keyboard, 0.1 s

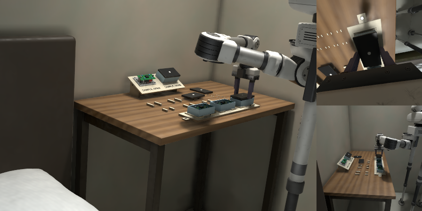R 406 422 1821, 0 100 -1, 71 -1 -71, 58. Base. Camera 480, 2 27 96, 100 -9 0

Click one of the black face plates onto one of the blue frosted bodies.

> f5 x10
